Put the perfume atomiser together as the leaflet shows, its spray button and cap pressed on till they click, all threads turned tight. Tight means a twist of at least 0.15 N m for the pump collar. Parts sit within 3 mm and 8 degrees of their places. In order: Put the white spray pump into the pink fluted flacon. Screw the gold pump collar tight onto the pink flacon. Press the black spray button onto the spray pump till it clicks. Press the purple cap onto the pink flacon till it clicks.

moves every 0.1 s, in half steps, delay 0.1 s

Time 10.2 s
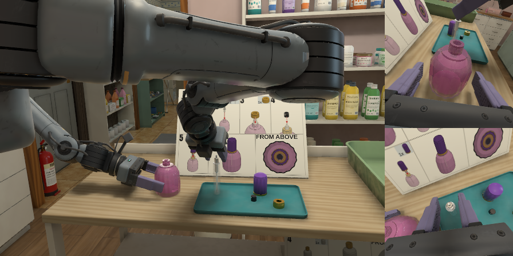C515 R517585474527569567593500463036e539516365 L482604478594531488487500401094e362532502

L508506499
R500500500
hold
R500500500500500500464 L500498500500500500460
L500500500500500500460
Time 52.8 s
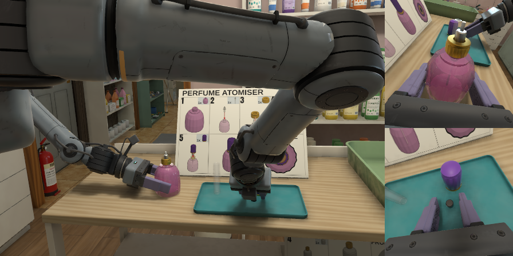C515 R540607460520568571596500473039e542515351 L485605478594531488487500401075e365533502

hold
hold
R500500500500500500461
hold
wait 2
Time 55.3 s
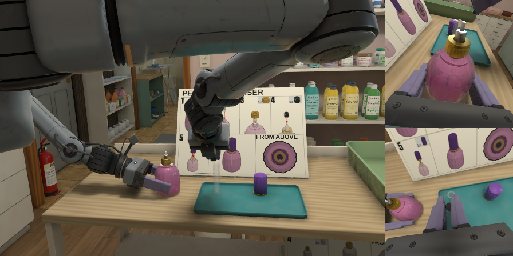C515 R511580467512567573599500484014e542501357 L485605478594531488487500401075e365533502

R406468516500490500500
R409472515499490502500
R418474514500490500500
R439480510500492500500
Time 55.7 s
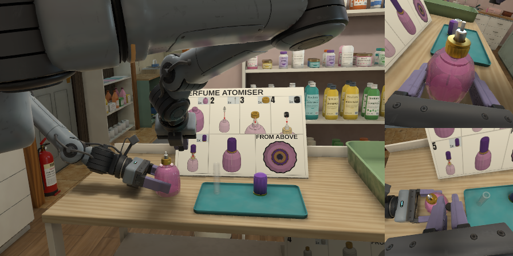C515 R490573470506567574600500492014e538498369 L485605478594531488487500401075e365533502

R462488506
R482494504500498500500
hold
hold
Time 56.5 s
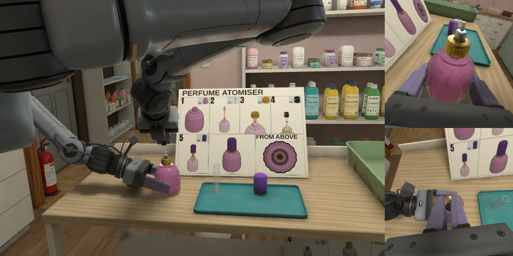C515 R481571473503567574600500496014e535497376 L485605478594531488487500401075e365533502

R503518545
R501520531
R502518514
R502518504
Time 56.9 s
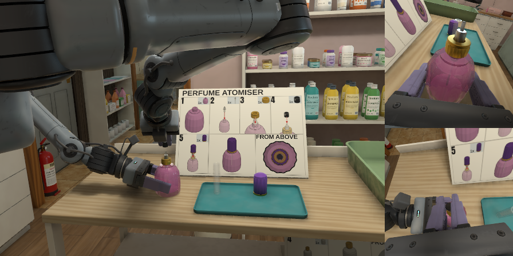C515 R481575481503568574600500496014e532500381 L485605478594531488487500401075e365533502

R500518500
R500516500e499504504
R500512500
R500506500
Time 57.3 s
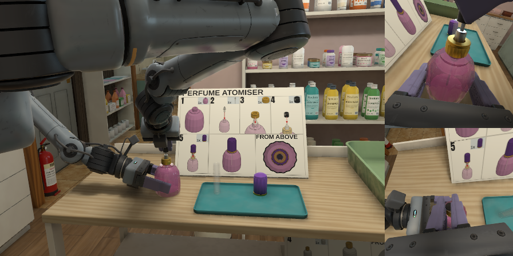C515 R481579481503567574600500496014e531502381 L485605478594531488487500401075e365533502

hold
hold
R500504500
R500508500
R500510500
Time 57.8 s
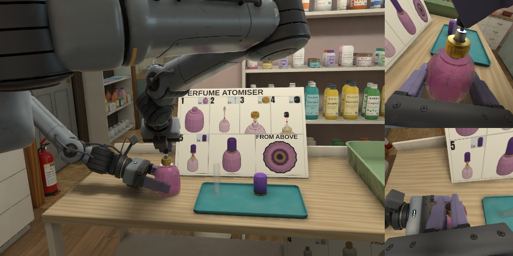C515 R481580481503567574600500496014e531502382 L485605478594531488487500401075e365533502

R500512497
R500512500
hold
R500508500
R500502500
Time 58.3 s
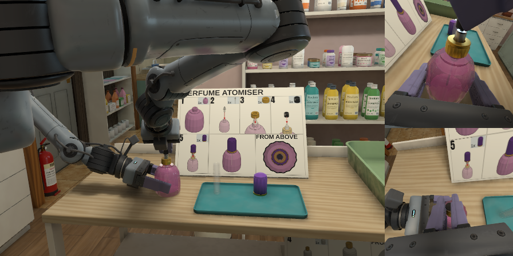C515 R481580481503567574600500496014e531503381 L485605478594531488487500401075e365533502

R500496500
R500492500
hold
hold
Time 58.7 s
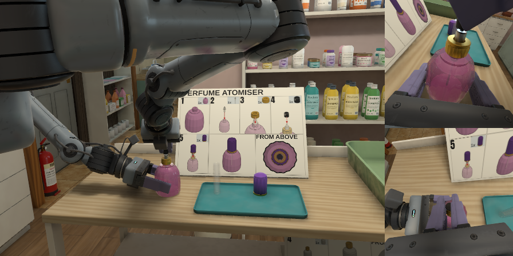C515 R481580481503568573600500496014e531502382 L485605478594531488487500401075e365533502

hold
R500498500
R500502500500500500525
hold
hold
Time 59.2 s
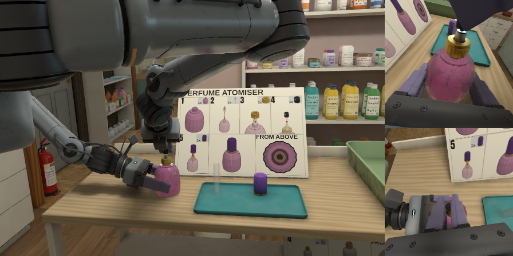C515 R481580481503568573600500496014e531502382 L485605478594531488487500401075e365533502

hold
R500500500
hold
hold
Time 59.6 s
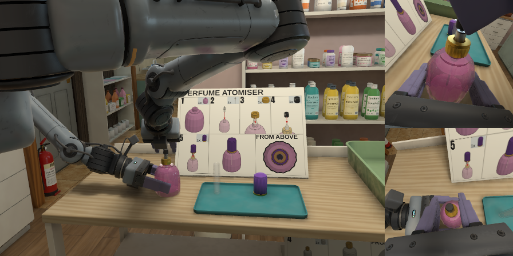C515 R481580481503568574600500496039e531502382 L485605478594531488487500401075e365533502

hold
R500500497500500500523
R499490492
R502480481
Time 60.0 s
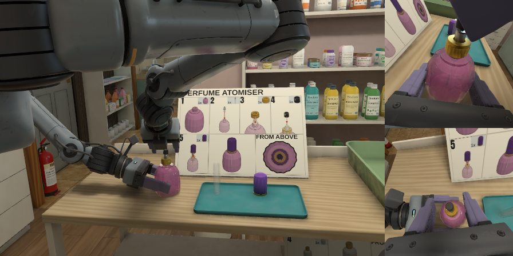C515 R481580481503568574600500496060e531503382 L485605478594531488487500401075e365533502

R507470465500502500500
R517470450500506500500
R539492441500512500500e526488454
R560518440500518500500e526502444
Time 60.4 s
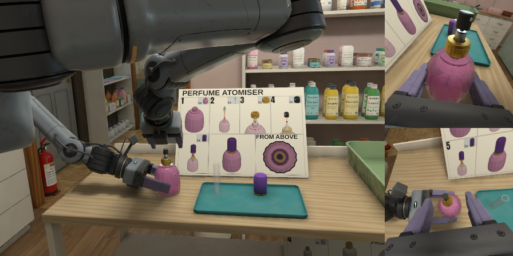C515 R484574472505567574600500493062e535499376 L485605478594531488487500401075e365533502

R571532439500522500500e527514440
R574536441500522500500e524516437
R580536453500522500500
R587536470498524499500
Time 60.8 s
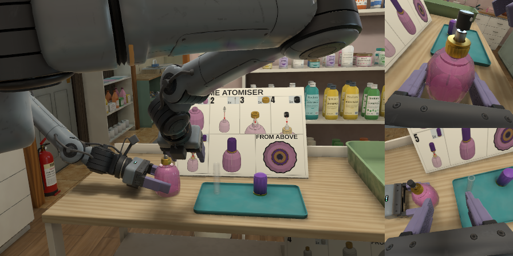C515 R500581459517568572597500477062e540501362 L485605478594531488487500401075e365533502

R591534488500524500500
R593530504503522500500
R594528516501522498500
R591528523501522498500e493512512
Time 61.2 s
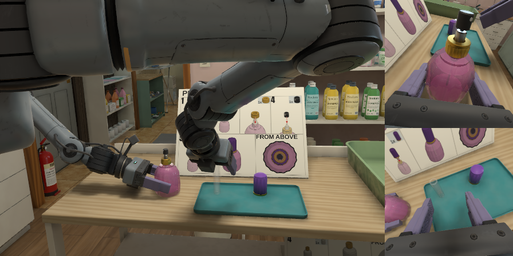C515 R520588457530567568591500460062e543505354 L485605478594531488487500401075e365533502

R586526527501520498500e498508519
R578524523501518498500
R557516514503514500500
R535508510503508500500
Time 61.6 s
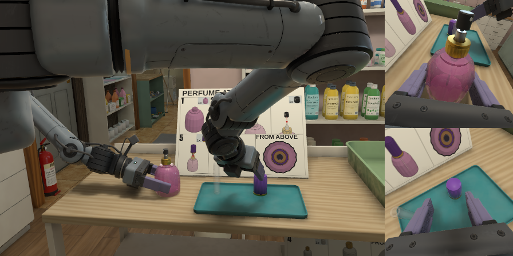C515 R539594462540566563584500446062e542508357 L485605478594531488487500401075e365533502

R516504505500504500500
hold
hold
R505510509
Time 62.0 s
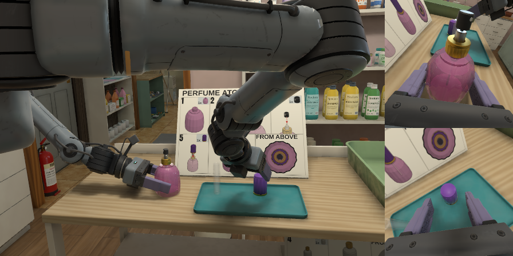C515 R542594463542566562583500444062e542509358 L485605478594531488487500401075e365533502

R514520518
R519530528
R521536534
R518532529
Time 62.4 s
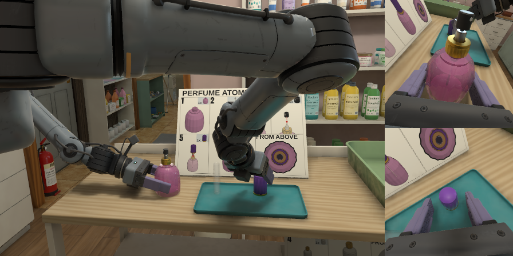C515 R545600468542566562583500444062e540512362 L485605478594531488487500401075e365533502

R514520518501500498500
R507510508
hold
hold
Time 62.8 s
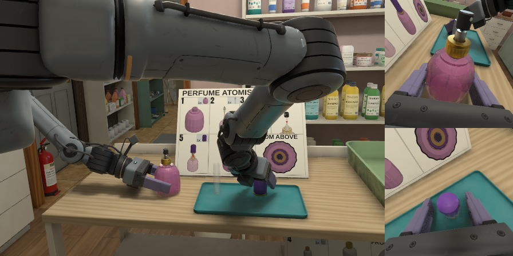C515 R547604472542566563583500444062e538515366 L485605478594531488487500401075e365533502

R500498500500500500460
R500500500500500500460
R500500500500500500460
R500500500500500500460
R500500500500500500460
R500500500500500500490
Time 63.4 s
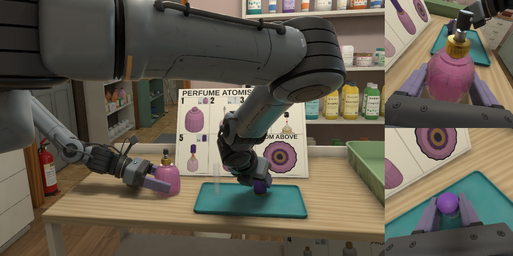C515 R547604472542566563583500444037e538515366 L485605478594531488487500401075e365533502

R500500500500500500490
R500500500500500500490
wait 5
R502484501
R499466502
R490446503500498500500
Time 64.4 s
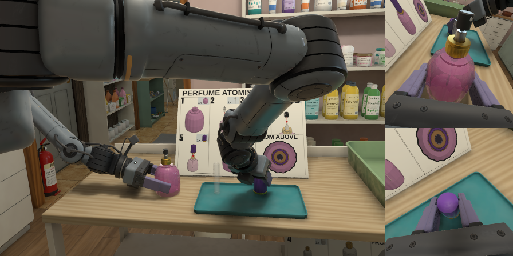C515 R547601472542565563583500444037e539515366 L485605478594531488487500401075e365533502

R475432503499494502500e509460489
R451426507499486502500e504450495
R430430511497480500500e503458500
R419434513498478499500e498462503
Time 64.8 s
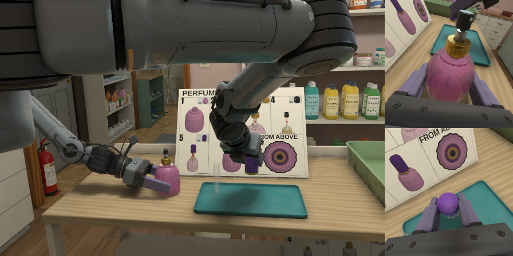C515 R541588473538566565586500449037e540506363 L485605478594531488487500401075e365533502

R416434513500478500500e499466507
R415438512499478502500e495468509
R410444514499478502500e491466518
R405456514500476500500
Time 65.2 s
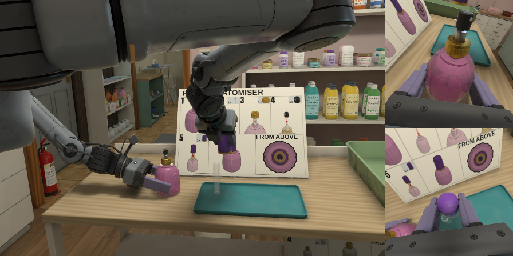C515 R520572476525567570594500466037e540498365 L485605478594531488487500401075e365533501

R398468514500476500500
R395482514500476500500
R395492514500478500500
R398500514502478501500
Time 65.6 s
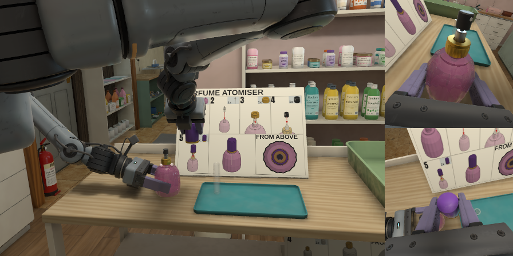C515 R497566479512567574599500484037e536494371 L485605478594531488487500401075e365533502

R409504512502480501500
R441516507502488501500
R476526501e493510512
R496518499500498500500e498502506
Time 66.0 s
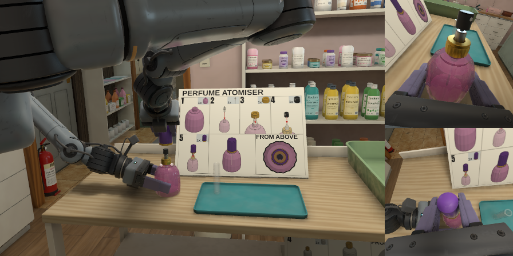C515 R481569481503566575600500495037e532496379 L485605478594531488487500401075e365533502

hold
R502500501
hold
R500502500
R500510500
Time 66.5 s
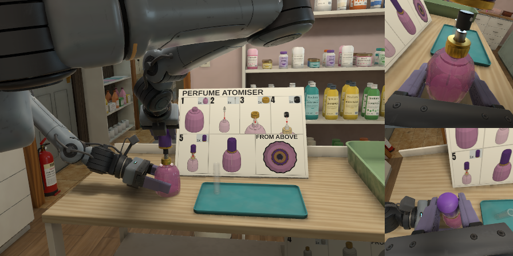C515 R481570481503566575600500496037e532497380 L485605478594531488487500401075e365533501

R500518500
R500528500
R502532501
R503528500
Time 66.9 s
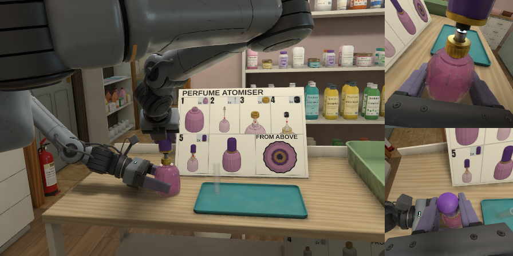C515 R481574481503566575600500496037e532499380 L485605478594531488487500401075e365533501

R501520498
R500514500
R500512500
R500508500
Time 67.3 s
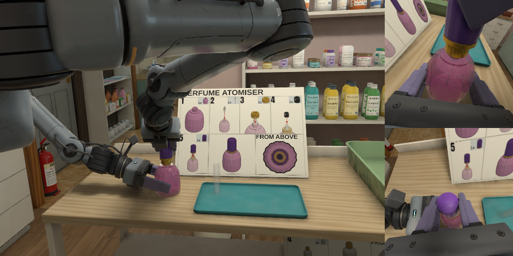C515 R481579481503566575600500496037e532502380 L485605478594531488487500401075e365533501

hold
hold
R500508500
R500518500
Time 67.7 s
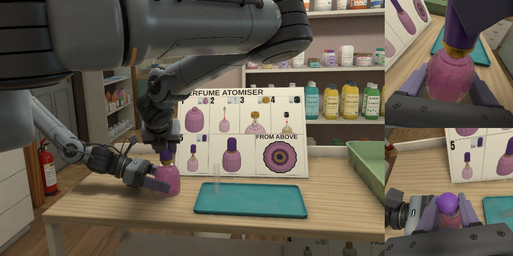C515 R481580481503566575600500496037e532503381 L485605478594531488487500401075e365533501

R500518500
R500514500
R500512500
R501516498
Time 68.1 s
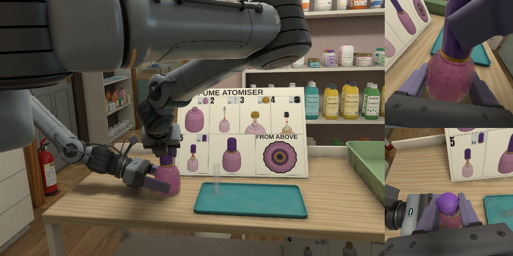C515 R481583481503566575600500496037e532505381 L485605478594531488487500401075e365533501

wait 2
R501510498
R501504498
R500498500
R500494500
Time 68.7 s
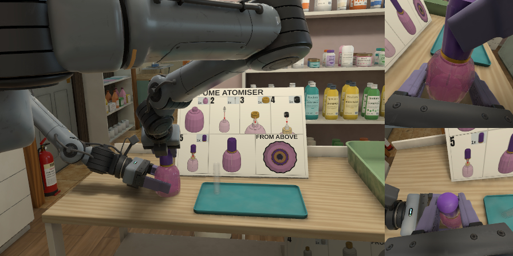C515 R481583481503566575600500496037e532505381 L485605478594531488487500401075e366533502

R500492500
hold
R500494500
hold
hold
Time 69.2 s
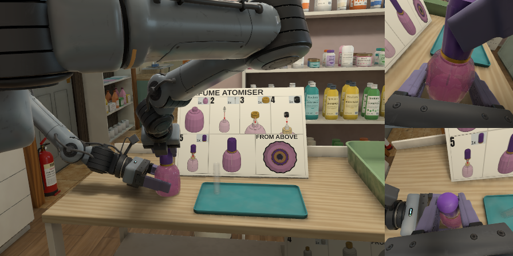C515 R481583481503566575600500496037e532505381 L485605478594531488487500401075e365532502

R500500500500500500500
R500502500500500500533 L499504502500500500519
R501502498
hold
R501500498 L500500500
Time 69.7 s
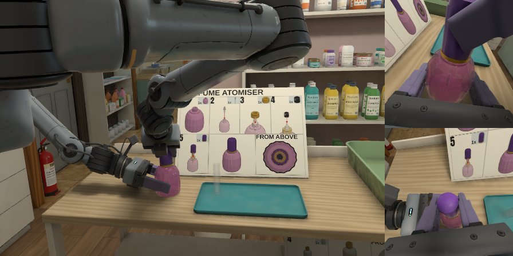C515 R481583481503566575600500496037e532505381 L485605478594531488487500401075e365533501

hold
hold
hold
hold
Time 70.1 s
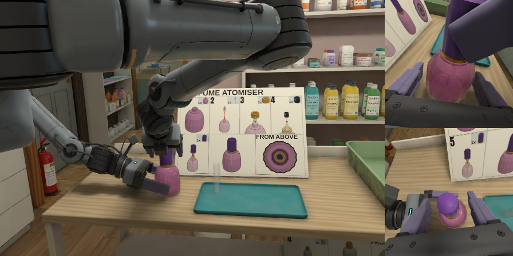C515 R481583481503566575600500496070e532505381 L485605478594531488487500401094e365533501

R500500497 L497500500
R500492490 L486496502
R499480479 L472490503
R498460460 L445480508
R499444443500500500524e520456465 L424470509
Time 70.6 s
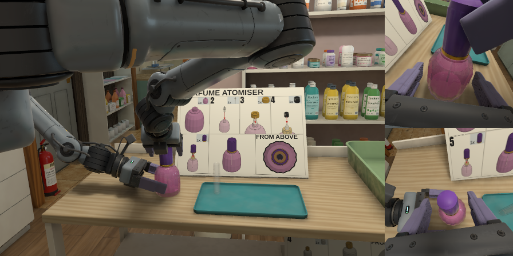C515 R481581478503566575600500496070e533504379 L482604478594531488487500401094e362531502

R499434440 L421456509
R498432448 L431448510
R498446463 L451456507
R499468479 L470472502
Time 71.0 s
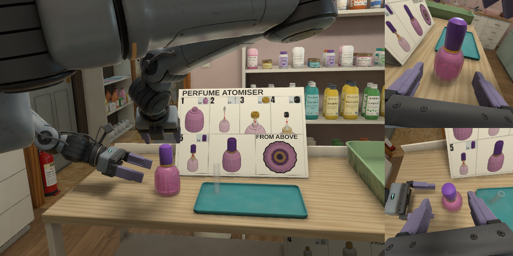C515 R480567466503566576600500496070e537494370 L465595480594531488488500401094e344523500

R500486490 L487486500
hold
hold
hold
hold
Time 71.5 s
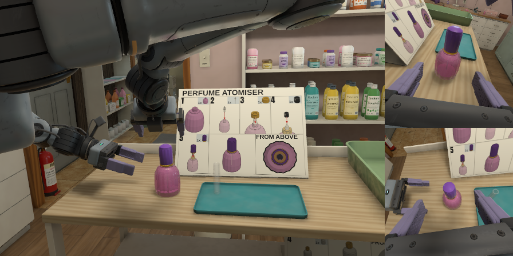C515 R480563463503566575600500496094e537491368 L461591481594531488487500401094e339520499

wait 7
R500498500
hold
hold
hold
hold
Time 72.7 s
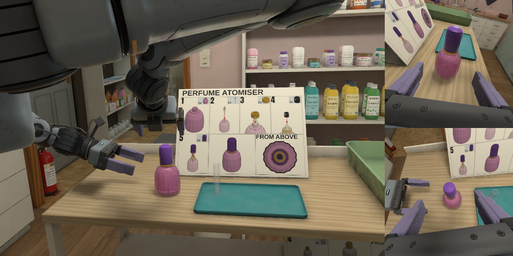C515 R480563463503566575600500496094e537491368 L461591481594531488487500401094e339520499

hold
